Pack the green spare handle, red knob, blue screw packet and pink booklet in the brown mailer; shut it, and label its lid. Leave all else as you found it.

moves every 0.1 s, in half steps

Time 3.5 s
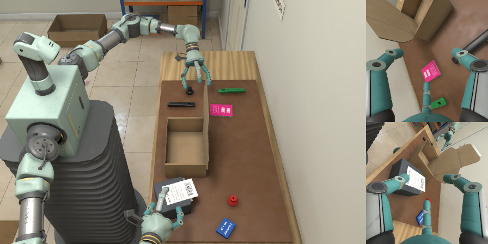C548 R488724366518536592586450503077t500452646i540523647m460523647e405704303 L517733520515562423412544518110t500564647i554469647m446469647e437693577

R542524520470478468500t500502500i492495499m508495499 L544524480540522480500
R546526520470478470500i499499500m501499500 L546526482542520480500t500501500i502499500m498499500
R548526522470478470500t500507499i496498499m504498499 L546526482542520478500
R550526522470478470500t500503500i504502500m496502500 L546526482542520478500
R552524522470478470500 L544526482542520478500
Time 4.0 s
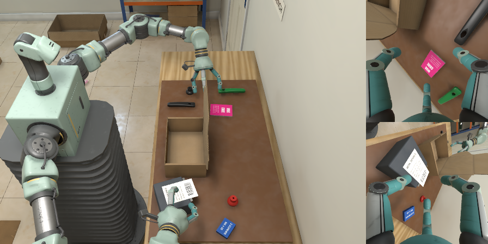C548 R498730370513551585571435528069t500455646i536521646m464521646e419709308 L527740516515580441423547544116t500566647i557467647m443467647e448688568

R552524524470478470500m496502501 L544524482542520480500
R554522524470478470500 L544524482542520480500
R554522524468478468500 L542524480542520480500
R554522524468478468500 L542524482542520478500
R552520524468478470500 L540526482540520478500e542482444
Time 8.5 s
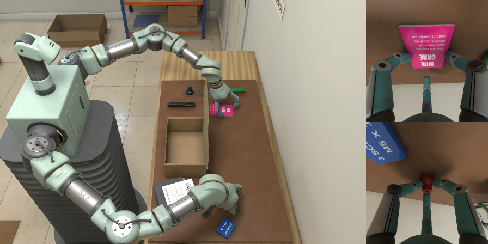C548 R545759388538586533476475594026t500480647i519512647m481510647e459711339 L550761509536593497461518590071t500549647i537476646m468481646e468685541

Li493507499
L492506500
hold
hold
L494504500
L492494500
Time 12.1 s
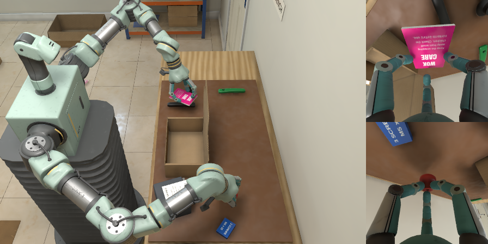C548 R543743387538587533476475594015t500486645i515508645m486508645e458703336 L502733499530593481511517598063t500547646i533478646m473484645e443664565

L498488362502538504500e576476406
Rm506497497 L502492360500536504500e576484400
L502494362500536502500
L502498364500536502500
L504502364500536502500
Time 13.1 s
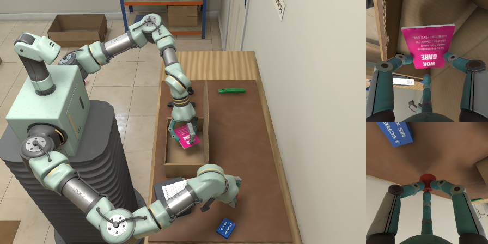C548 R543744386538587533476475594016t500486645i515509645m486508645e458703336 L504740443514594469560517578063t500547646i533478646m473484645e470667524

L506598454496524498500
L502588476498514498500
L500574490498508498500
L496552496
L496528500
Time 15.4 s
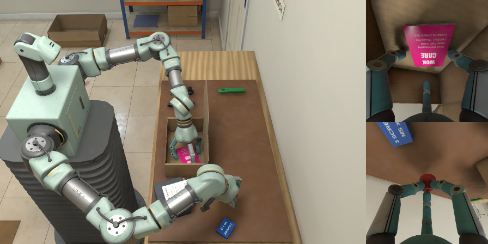C548 R543744386538587533476475594016t500485645i515509645m486508645e458703336 L505759436510593466569518570096t500556647i548472647m452472647e475681518

L496450510
L496424524500500498500
L494406542500502496500
L492402568500504496500
L490406590502506494500
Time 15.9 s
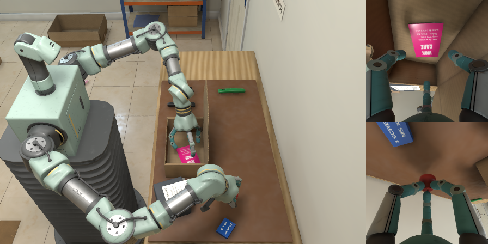C548 R543744386538587533476475594016t500485645i515509645m486508645e458702336 L505745441512593466570517570096t500556647i548472647m452472647e471671524

L488422610502506492500
L486438622504510490500
L484458632506512490500
L482472636510514488500
L484484638514516486500
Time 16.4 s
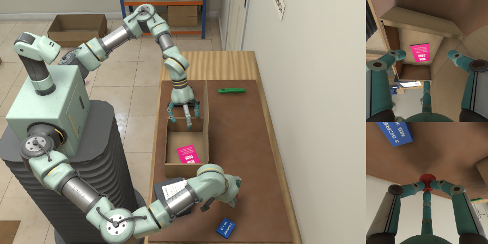C548 R543743386538587533476475594016t500485645i515509645m486508645e458703336 L503733463515593467574511566096t500556647i548472647m452472647e459664546

L488494638516518484500
L502504636518520484500e442500572
L516514632520522482500
L538520626522524482500
L556526618524524480500
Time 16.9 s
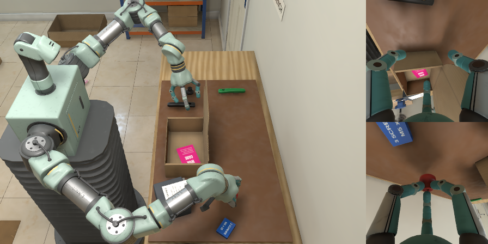C548 R543743386538587533476475594016t500486645i515509645m486508645e458702336 L504733492523594475583495555096t500556647i548472647m452472647e447664562

L574530606524524482500
L584534598524522482500
L592536592524522484500
L596536588524522484500
L600534584524522486500
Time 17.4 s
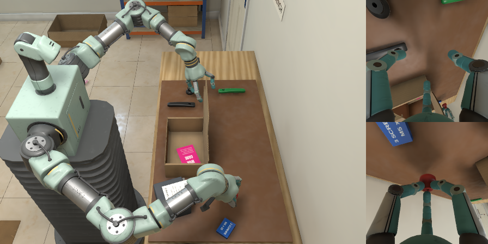C548 R543744387538587533476475594016t500486645i515509645m486508645e458703336 L523741516532594487590475536096t500556647i548472647m452472647e448669563

L602532580524520486500
L604530576524520486500
L606530576524522484500
L606528574520524480500
L604528574518524478500
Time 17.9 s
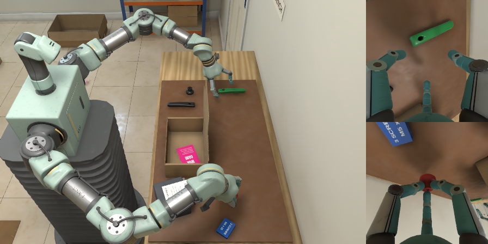C548 R543743387538587533476475594016t500486645i515509645m486508645e458702336 L543748531538592496591463519096t500556647i548472647m452472647e456677557

L592524566516520482500
L574520554516516488500
L546512532512510494500
hold
hold
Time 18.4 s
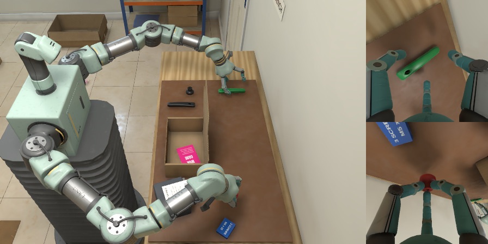C548 R543744387538587533476475594016t500486645i515509645m486508645e458702336 L560753543546589501589454502096t500556647i548472647m452472647e463686550

hold
L496496500
hold
hold
hold
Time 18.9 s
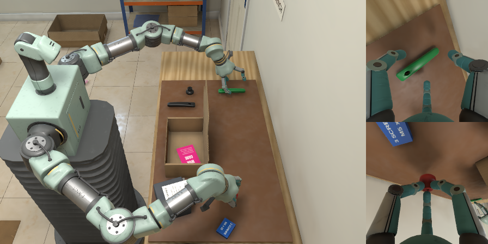C548 R543743387538587533476475594016t500486645i515509645m486508645e458702336 L560753543547588501588453502096t500556647i548472647m452472647e463686550

hold
L496496498
hold
L496494496
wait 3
R472488496500494500500m507496496 L498504500t500495500i496502500m503502500
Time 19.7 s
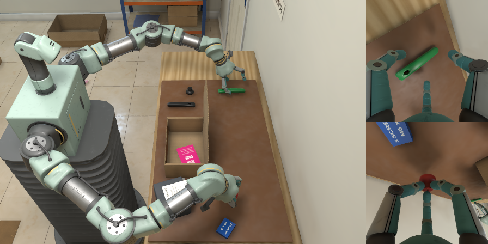C548 R543743386538587533476475594016t500486645i515509645m486508645e458702336 L561752542547588501588453502096t500556647i548472647m452472647e463686549

R444480490500486500500 L500512500500502500500t500487500i490506500m510506500
R408468486500476498500 L502518500500504500500i490506500
R386460486502470496500 L502516498t500489500i490506500m510506500
R372456494506466494500 L502514498500504498500t500489500i490506500m510506500
R368454508508464494500 L502516498500504500500t500488500i490506500m511506500
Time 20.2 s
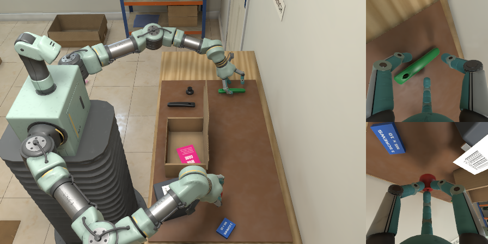C548 R529739385535586538464475590016t500485645i515508645m486508645e447701324 L562755542547588500588453501070t500542647i537478647m462478647e464689548

R380458536508462494500 L502516500500504500500t500488500i490506500m511506500
R398460568504460496500e486486488 L502516500500504500500t500488500i489506500m511506500
R426474602500462498500 L502514502500504500500t500488500i489506500m511507500
R450484622498462500500 L500514502t500488500i489506500m511507500
R466496636496464502500 L500510502t500495500i490506500m507504500
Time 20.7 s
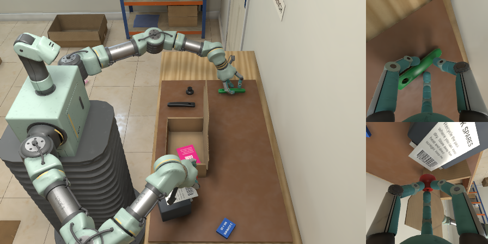C548 R506731399525584549439474575016t500485645i515508645m486508645e444699321 L563759542546589499589454498030t500521647i521488647m480488647e466693546

R476502638496464502500 L498510500t500495500i495503500m506503500
R478508638496466504500 L498508500t500499500i499501499m502501499
R482512638496466504500 L496510500t500496498i496502497m506503497
R484514638496466502500 L496510500t500494497i492503496m509504495
R484518638496464502500 L494510500
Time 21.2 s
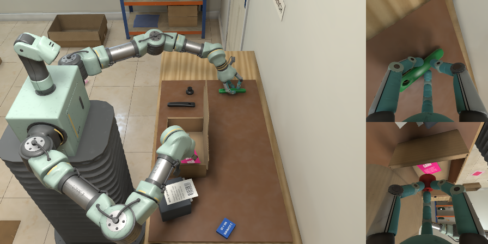C548 R502733428510586551422475558016t500485645i515508645m486508645e461699339 L563761542547588498588453498018t500515645i517493645m483493646e466694545

R484524636498464502500 Li492502497
R486534632498464502500 L492508500t500499500i494501498m507501498
R488552624500464500500 L492508500
R488568612500466500500 L490508500i494500498
R490580584500472500500 L490510500
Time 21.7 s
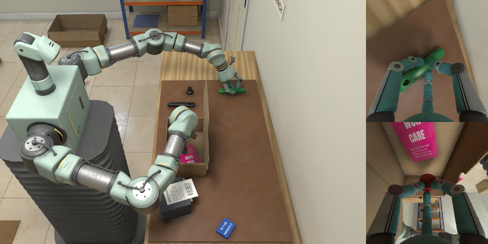C548 R499740452497587550411475538016t500485645i515508645m486508645e472703362 L563761542547588498588453498017t500514645i517494645m484494646e466694546

R492584556500480500500
R496576528 L488510500
R496564512 L488512498502500502500
R498540504
R498518500
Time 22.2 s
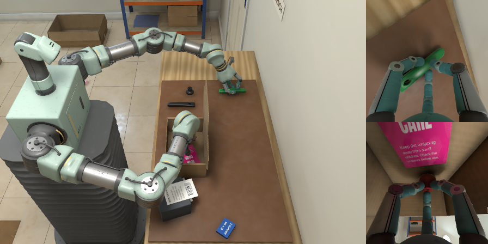C548 R498757462491587549407475528016t500485645i515508645m486508645e473712370 L563761542548588499588452498017t500515645i517495645m484495645e465693547

L490512500
L490510500
L488498500
L486484500
L484460500
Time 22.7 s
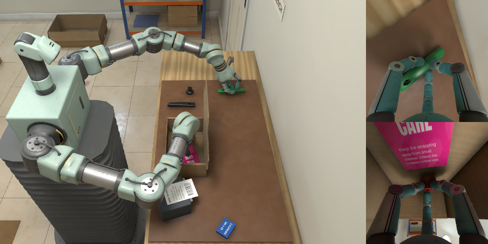C548 R498758462491587549407475528016t500486644i515509645m486508645e473712369 L561761543547588499588453498017t500514645i517494645m484495646e464693548

Rt499502500 L484434500e492456506
Rm506497497 L484418498t500498499i493501498m507501497
L484420496t500497499i492502497m508502497
Rm507496496 L488444496t500498499
Rt499502499 L490470498
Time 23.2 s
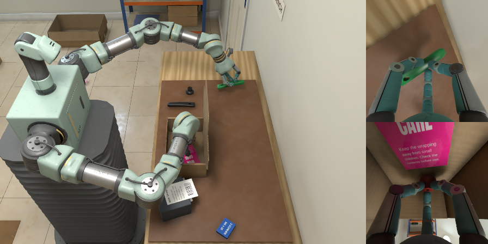C548 R498758462491587549407475528016t500486645i515509645m486508645e473712369 L559748543547588499588453498013t500511644i516493646m485495646e462683551

Rt499502499 Lm508501497
Rt499502499 L496496498
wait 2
Rt500501499i498500499m503498498
Rt500501500i499500500m501500500
Rt500498500i501501500m499501500
Rt500497500i503501500m497501500
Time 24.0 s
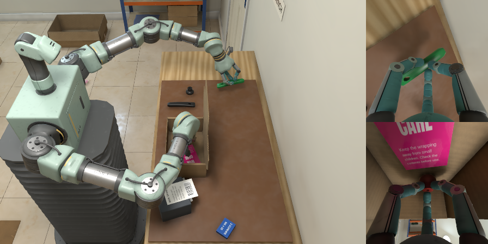C548 R498758462491587549407475528017t500486645i515509645m485509645e473712369 L559747543547588499588453498013t500511644i516493646m485495646e461682551

Rt500495500i504502500m496502500
Rt500490501i508504501m492505501
Rt500482501i515508501m484509501
Rt500476501i521512501m479512501
Rt500475501i521512501m479512501
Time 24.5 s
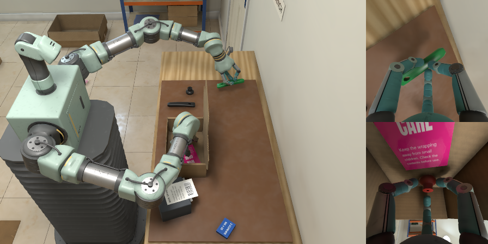C548 R498758462491587549407475528051t500466646i529517647m471517646e473712369 L559747543547588499588453498013t500511644i516493646m485495646e461682551

Ri515509500
hold
Rt500497500m496502500
Rm497502500
hold
Rm497501499
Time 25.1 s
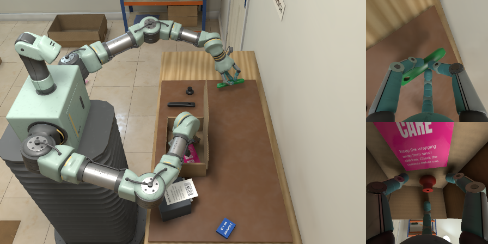C548 R498758462491587549407475528085t500449647i544526647m456525647e473712369 L559747543547588499588453498013t500511644i516493646m485495646e461682551

R498496498
hold
R498494498
Rm501500500
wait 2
R496496498
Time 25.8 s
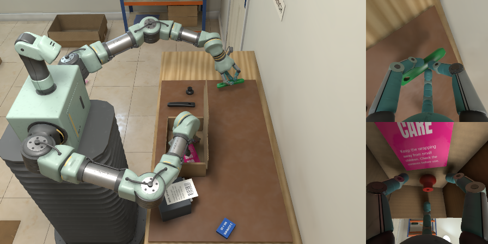C548 R498758462491587549407475528086t500449647i544526647m455526646e473712369 L559747543547588499588453498013t500511644i516493646m485495646e461682551

R496484498
R498464498
R498438490
R500414478500502500500
R502410452500506500500
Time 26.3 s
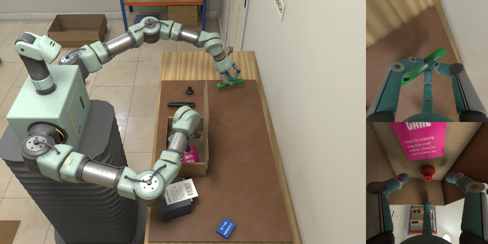C548 R498748461491587549408475529086t500449647i544526647m455526646e474707368 L559747543547588499588453498013t500511644i516493646m485495646e461682551

R502420418498512500500
R502440390498518500500
R500454372498520502500
R500466366498522502500
R500470364496524502500
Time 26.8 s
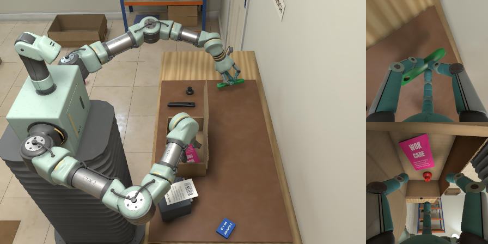C548 R500736438498587549412475541086t500449647i544526647m455526646e468699351 L559747543547588499588453498013t500511644i516493646m485495646e461682551

R502474366496524502500
R504478366496524502500
R508480366496524502500
R512484366496522502500
R520486366496522500500
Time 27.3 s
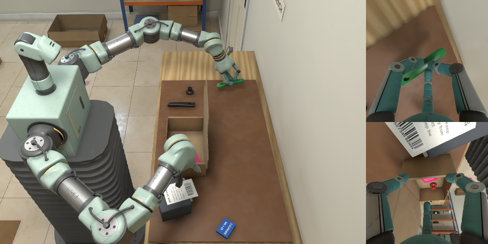C548 R501733412504588547420475555086t500449647i544526647m455526646e454696332 L559747543547588499588453498013t500511644i516493646m485495646e461682551

R528492368496522500500
R538498372496522500500
R550504376498522502500
R562512384498524500500 L496496500
R572522392496526500500
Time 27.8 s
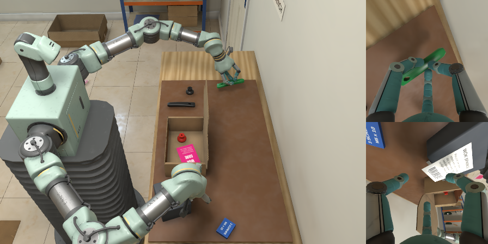C548 R512733383512589544431475568086t500449647i544526647m455526646e445695322 L559747542547588499588453498013t500511644i516493646m485495646e462682551

R580534404496528500500
R588548418496530498500
R592560434496532498500
R594572450496534498500
R586574464496530498500
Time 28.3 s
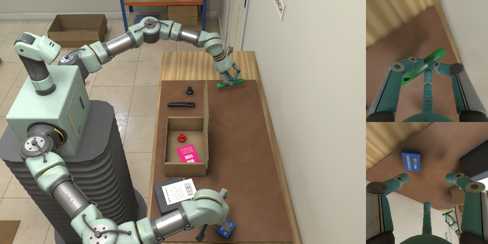C548 R529743368520590539446477581086t500449647i544526647m455526646e449698326 L559747542547588499588453498013t500511644i516493646m485495646e461682551

R572572478496526498500
R550552490496518498500
R526530496
hold
hold
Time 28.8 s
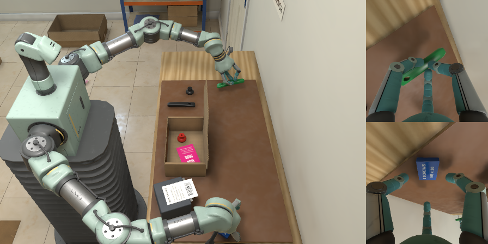C548 R540754365525591534456479587086t500449647i544526647m455526646e455703332 L559747543547588499588453498013t500511644i516493646m485495646e461682551

hold
hold
R498512504t500504500i496498500m504498500 L474490486500502502500
R500524504t500512500i490494500m511494500 L448484470
R498534506t500512500i490494500m511494500 L416474452500502506500
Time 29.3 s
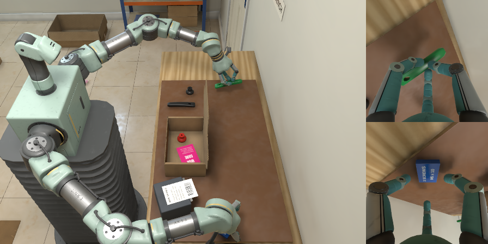C548 R540756366525591534456479587078t500454647i541524647m459524646e455704333 L556746541546589499589454497013t500511644i516493646m485495646e460680553

R498530504t500512500i490494500m510494500 L396468440498502506500
R496526504t500512500i490494500m510494500 L384466432500502506500
R498520502t500512500i489494500m510494500 L380468428502502506500e454460536
R498512500t500505500i491495500m509494500 L382470424504502506500e462466526
Rt500501499i498497499m500499500 L386470422504502506500
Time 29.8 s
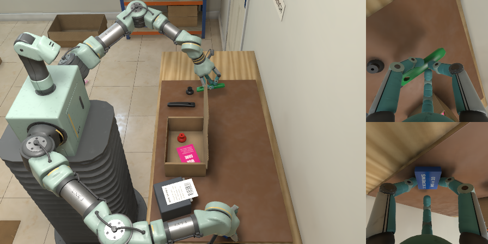C548 R540761366525591534456479587046t500469647i528519647m475514646e455707333 L531740526543590499590457495013t500511644i516493646m485495646e449670563

R496506498t500504498i495494497m502499498 L390472416504504506500
Rt500506498i494493497m503499498 L394472410
R494504496t500508498i492491497m506497498 L396474404504504504500
L402472400504502502500
R492504496i493490497 L410476394506504502500
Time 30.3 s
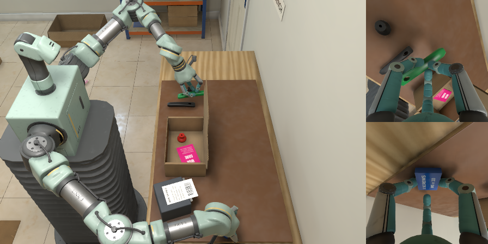C548 R540762366525591534456479587042t500470646i527519646m479512644e455707333 L512735509541591501591459492013t500511644i516493646m485495646e445662562

L422478386506504502500e538456430
L442484376e552460410
L460488368504506500500e560464394
L484494364502506498500e564480386
R496502498 L502500362500508496500e564492382
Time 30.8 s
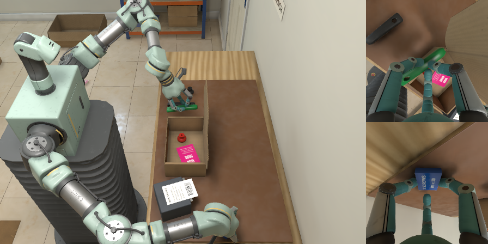C548 R540762365525591534456479587041t500470646i527519646m480512644e455707333 L500732481541591503591459487013t500511644i516493646m485495646e455654544

R494490496 L514506362496506496500e562508386
R492476494i494489497 L518514364492506494500e556518390
R492452494 L516524366490504494500e554532394
R490430494 L510536370488504494500e548538394
R490418494 L502554380490504494500
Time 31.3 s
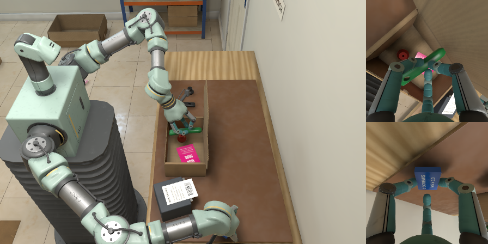C548 R539756364525591534456479587041t500470647i527518646m480512644e454704332 L504736454544590498589456486013t500511644i516493646m485495646e466657521

R490422496 L498568392492502494500
R492444498i494489498 L494582418
L496584442496500498500
L496576470
L498564486
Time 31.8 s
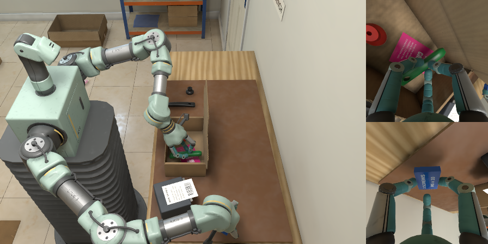C548 R538746363525591534456479587042t500470647i529517647m480512644e453699330 L504754437546589494588454488013t500511644i516493646m485495646e473669504

L496540498
hold
hold
hold
hold
L498498502
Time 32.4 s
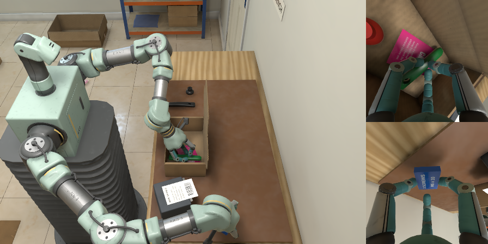C548 R538746363525591534456479587042t500470647i529517647m480512644e453699330 L504757436546589494588454487013t500511644i516493646m485495646e475673503

hold
hold
L498498504
R498496504 L500500504
hold
L498498504
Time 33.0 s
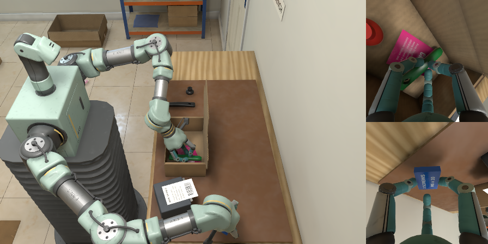C548 R538746363525591534456479587042t500470647i529517647m480512644e454699331 L504758437546589494588454487013t500511644i516493646m485495646e475673503

L498498504
hold
L498498502500500498500
hold
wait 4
L500500504
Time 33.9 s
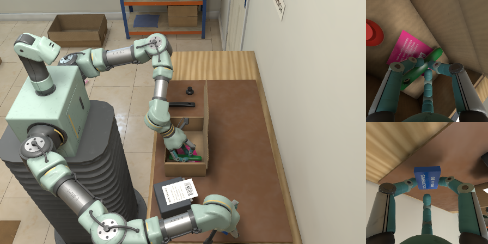C548 R538746363525591534456479587042t500470647i529517647m480512644e454699331 L504758437547588494587453487013t500511644i516494645m485495646e475673503

hold
hold
Ri492490496 L498498504
hold
hold
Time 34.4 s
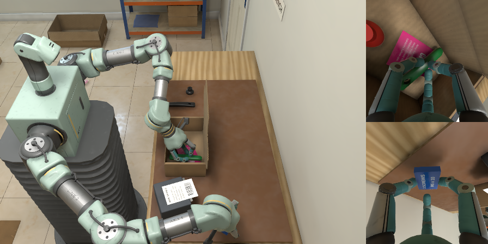C548 R538746363525591534456479587042t500470647i529517647m480512644e454699331 L504758437547588494587453487013t500511644i516494645m485495646e475673503

hold
Lt500505501i497499498m504498498
R496496504 Lt500518503i508492501m492491501
Lt500528503i519486502m481485501
Lt500526502i521486502m478486502
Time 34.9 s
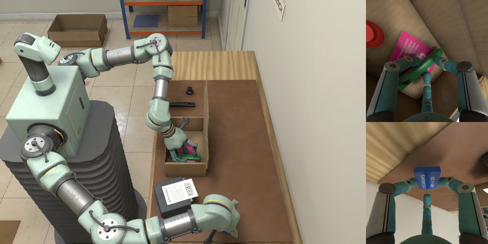C548 R538746363525591534456479587042t500469647i529517647m480512644e454699331 L504758437547588494587453487045t500532647i526485647m474485647e475673503

Lt500516500m484490500
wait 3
L498496502
hold
hold
L498496502
hold
L498494502
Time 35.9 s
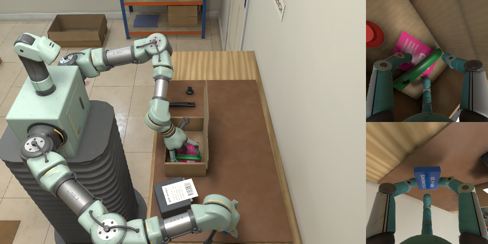C548 R538746363525591534456479587042t500469647i529517647m480512644e454699331 L504758437547588494587453487070t500543647i537479647m463478646e475673503

L498480502
L496460502
L496432506502506500500
L496410510504512500500
L498408524508522498500
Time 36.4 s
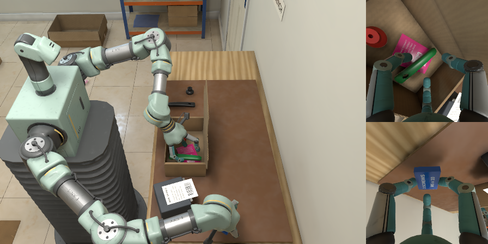C548 R538746363525591534456479587042t500469647i529517647m480512644e454699331 L504749438546588493587453485070t500543647i537479647m463478646e473667505

L498420540510532498500
L498430564514540498500
L498432586516544500500
L498432604516544498500e452454606
L498436610516544498500e446460610
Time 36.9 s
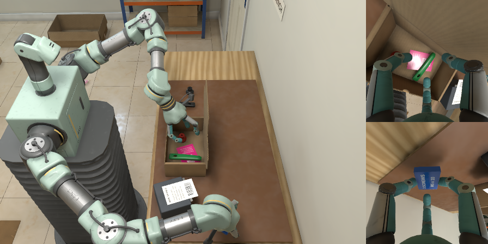C548 R538746363525591534456479587042t500469647i529517647m480512644e454699331 L504733450545589489579455458070t500543647i537479647m463478646e466655521

L496442612516544498500e442468610
L496446612516544498500e440478608
L496450614516542498500
L496452614516544496500
L496454614516542496500
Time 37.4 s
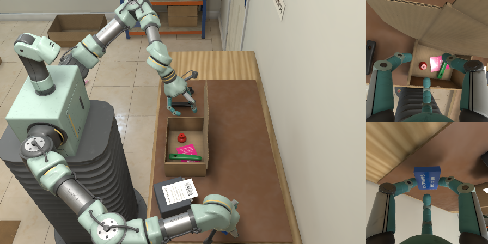C548 R538746363525591534456479587042t500469647i529517647m480512644e454699331 L504723474543589485560460431070t500543647i537479647m463478646e452650545

L496456612516544496500
L496460602514540496500
L496466586512534496500
L496476558510524498500
L496488532
